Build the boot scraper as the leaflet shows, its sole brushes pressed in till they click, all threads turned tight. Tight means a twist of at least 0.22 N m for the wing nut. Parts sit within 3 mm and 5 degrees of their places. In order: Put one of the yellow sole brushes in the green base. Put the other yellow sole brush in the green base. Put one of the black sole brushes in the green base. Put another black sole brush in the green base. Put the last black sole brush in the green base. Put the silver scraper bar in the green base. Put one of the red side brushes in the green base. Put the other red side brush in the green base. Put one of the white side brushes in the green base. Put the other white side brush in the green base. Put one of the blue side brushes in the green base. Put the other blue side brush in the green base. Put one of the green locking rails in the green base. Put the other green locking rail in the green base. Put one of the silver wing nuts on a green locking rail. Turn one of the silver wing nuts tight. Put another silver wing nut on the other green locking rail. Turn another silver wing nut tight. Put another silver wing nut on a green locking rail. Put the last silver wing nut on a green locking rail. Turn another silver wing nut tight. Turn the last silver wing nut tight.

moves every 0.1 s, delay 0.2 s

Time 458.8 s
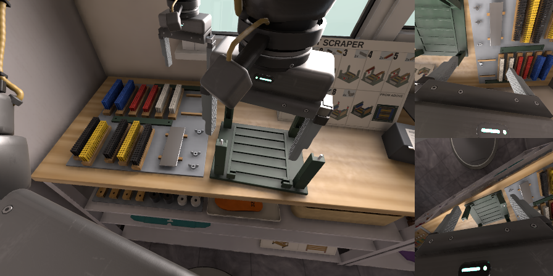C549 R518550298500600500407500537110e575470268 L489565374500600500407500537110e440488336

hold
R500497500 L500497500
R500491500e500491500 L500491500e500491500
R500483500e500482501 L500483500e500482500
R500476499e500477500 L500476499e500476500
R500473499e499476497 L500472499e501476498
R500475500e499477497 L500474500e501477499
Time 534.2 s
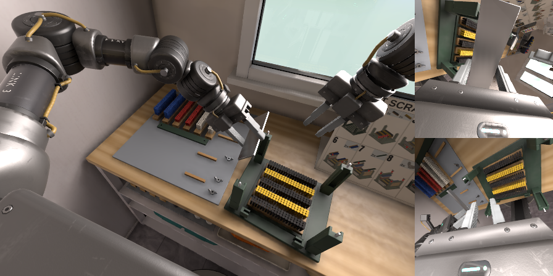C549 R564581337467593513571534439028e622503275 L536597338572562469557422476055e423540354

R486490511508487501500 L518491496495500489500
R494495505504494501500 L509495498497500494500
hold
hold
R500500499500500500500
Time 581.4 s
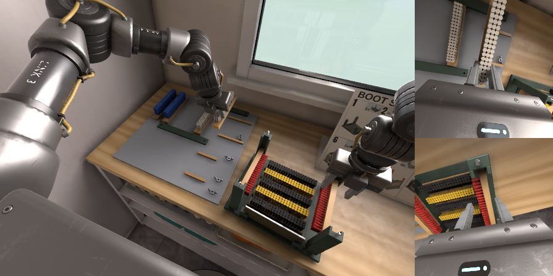C549 R589619314500600500586500449048e631525277 L516618387528592528590485459020e440532356

R492475513502497506500e500485494 L537464451493499479500e489498499
R489478518503496508500 L538469449492500478500e492506500
R485483524505496511500 L539482446490500477500e496521503
R482485529506495513500 L541493444488500476500e503534505
R481487531506495514500 L541498443488501476500e507543505
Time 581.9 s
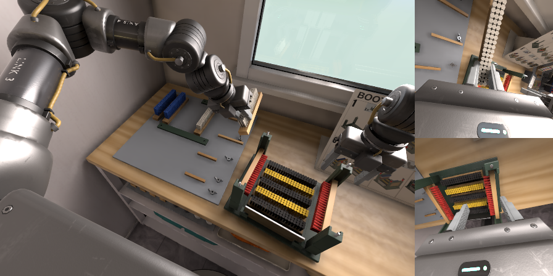C549 R586604319492600504587509452070e631517274 L534599362559578519579449465020e433531355

R481489532507495514500 L540500443488501477500
R483490528507495512500 L536503448489502479500
R486490523506496510500 L531507454490502482500
R490494515504498507500 L521517469493501487500
R493496509503499504500 L511525483496501493500
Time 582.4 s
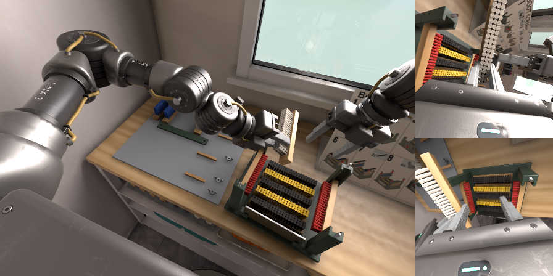C549 R576597334468594513586534462070e632520274 L555597333586551504550416479020e438552356

R496498504502499502500 L505525493e499530494
L501518498500500499500e499516496
R501500500 L500510500
hold
hold
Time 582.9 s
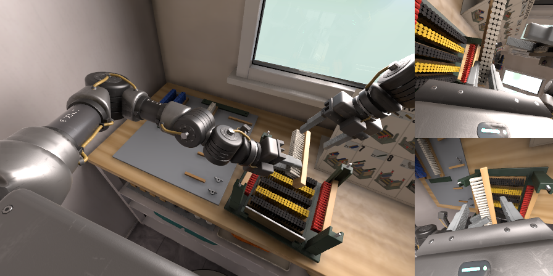C549 R573596339461591516584542466070e633522275 L561607324592540500539409484020e440572353

hold
R498505500
R496510501
R493517503
R491521504 L500500500
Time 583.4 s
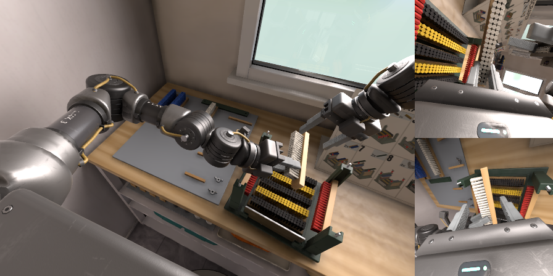C549 R573597339461591516584542466070e633523275 L561608324592540500540410484020e440573353

R490523504
R491521504
R493516503
R495510501
hold
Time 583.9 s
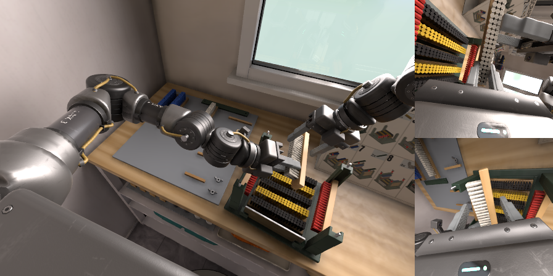C549 R568608341461591516584542466070e630530280 L561608324592540500540410484020e440573353

hold
hold
R500500500500500501460
R500500500500500501460
R500500500500500500460
hold
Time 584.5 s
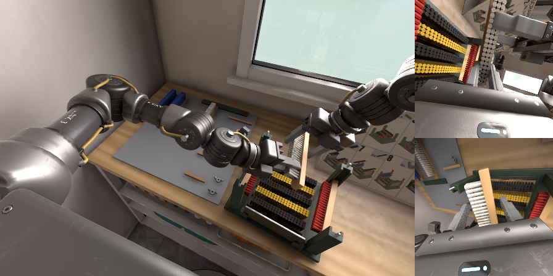C549 R568609342461591516584543466070e630532281 L561608324592540500540410484020e440573353

hold
R500500500500500500460
R500500500500500500460
R500500500500500500490
R500500500500500500490
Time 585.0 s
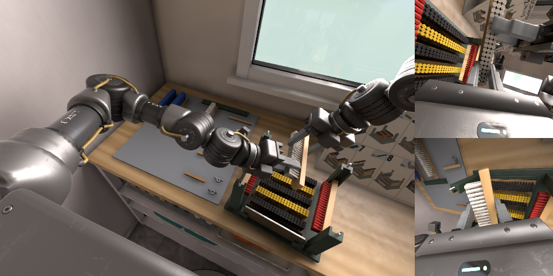C549 R568609342460590516584543466045e630532281 L561608324592540500539410484020e440573353

R500499500500500500490
L500499499500500499500
hold
R500500500
hold
hold
L500500500500500500521
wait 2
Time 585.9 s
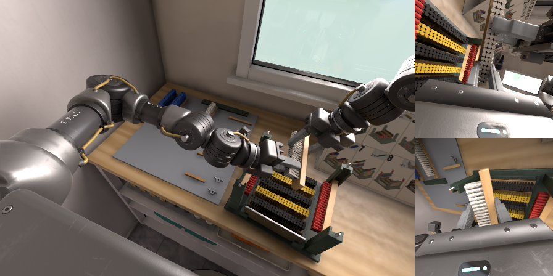C549 R568609342461591516584542466045e630532281 L561608324592540500539409484020e440573353

hold
hold
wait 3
R501500499 L495498500
R502500499 L490495500
R503497498 L481491500
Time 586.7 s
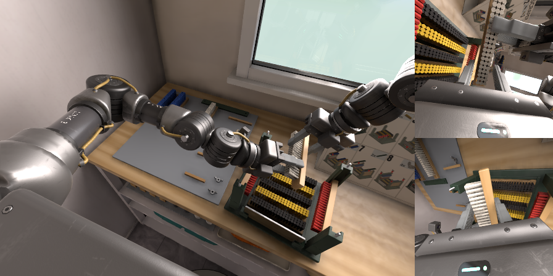C549 R568609342460590516584543466045e630532281 L561608324592540500539409484041e440573353

R503491497500499500500 L475487499
R500476497503493497500e498478496 L474480500
R494464497506484494500 L477475503501500501497
R487467495510470491500 L477479516504500506500
R482479493513459488500 L474490531507499512500e485450503
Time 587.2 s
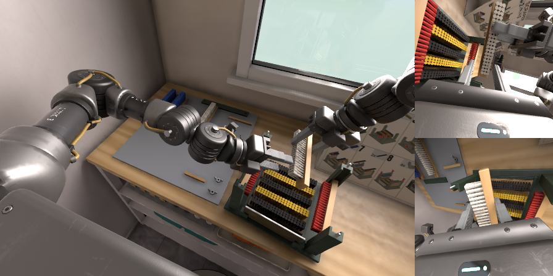C549 R569605341461591516586542470045e630528279 L551603324592540500539409484041e430569353

R481488493513454487500 L471499542508498516500
R481492493513452487500 L469504546509498518500
R481498492511452487500 L469512545509499518500
R480501492510452488500e470479511 L470518543509500517500
R480504493509451488500 L470523543509500517500
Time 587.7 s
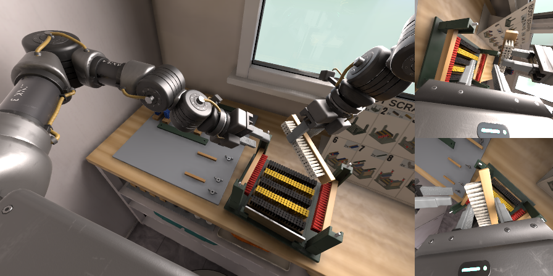C549 R560594337471595512588522543045e620513282 L537598340582557508557422475038e421547354

R480506493508450489500 L469525542508500517500e500486499
R481508493507450489500 L470525542508500518500
R481508493506450490500 L470524542507500518500
R481508492504450491500 L470524541507500517500
R481507492503449491500 L470523541507501517500
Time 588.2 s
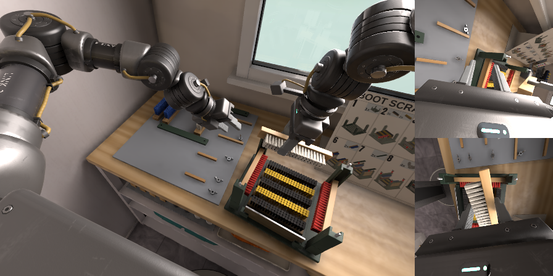C549 R550597334483598507521497598045e604504288 L521610363560578518578448465038e419539353

R480507493502449491500 L469524542506501518500
R481508493500451492500e459490506 L469523542506501518500e518495503
R485511494499459494500 L469523541505501518500
R488514495499468495500 L471522539505501517500
R494516497500481497500 L478522530504501514500
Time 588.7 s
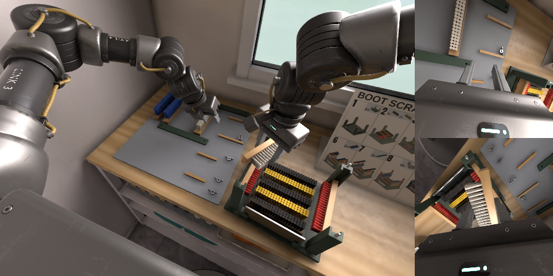C549 R540601330496600502435496576045e584499293 L505622385534590526589478459038e425537354

R498516499 L485521520503501510500
R500510500500499500500 L493514510
hold
L500500499
hold
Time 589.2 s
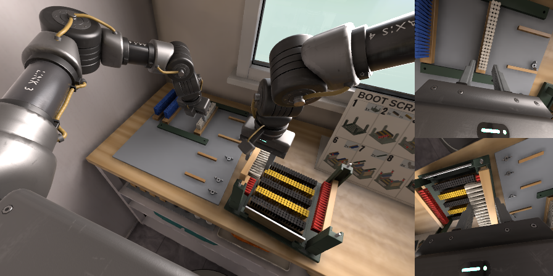C549 R537609328500600500415500552045e576502296 L494633399515594531590500457038e433540356

hold
hold
L501500500
L501500500
hold
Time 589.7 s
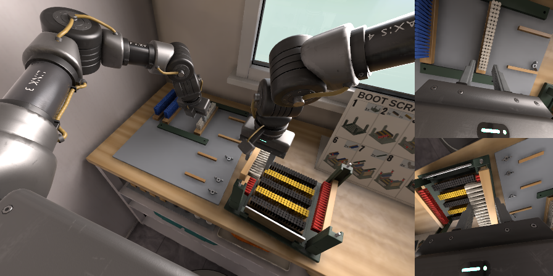C549 R537609329500600500415500552045e576502296 L494633399515594531590500457038e433540356

hold
R500500499500499500500 L500501501
R499501498 L501504501
R499503498 L501508502
R499504498 L502512504
R500505499 L503517506
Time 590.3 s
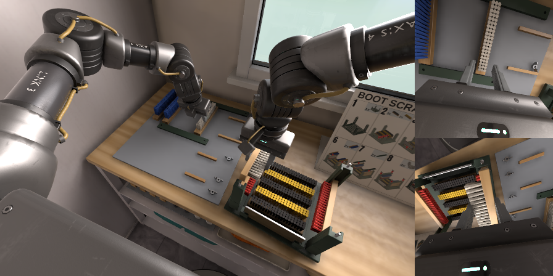C549 R536609328500600500414500552045e576502296 L495634399515594531590500457038e434540356

R500507499 L503521507
R500507500 L503521507
R500506500 L503517505
R500504500 L501509503
R500503499
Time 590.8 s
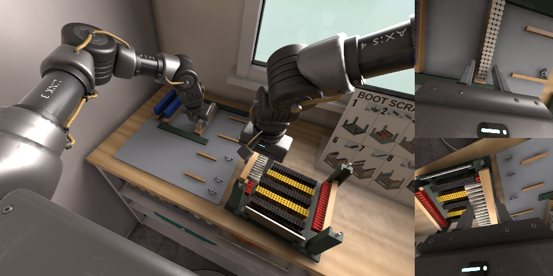C549 R536612328500600500414500552045e576504297 L496644402515594531590500457038e437547356

L500499500
hold
hold
L500499500500500500462
hold
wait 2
